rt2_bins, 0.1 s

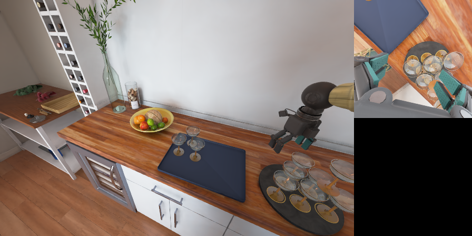R 686 -208 280, 1 0 -100, 54 -84 1, 112. Base. Camera 131 36 696, 75 35 -56, 42 -91 0

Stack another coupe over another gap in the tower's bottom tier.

0 129 147 123 128 128 131 0 128 128 128
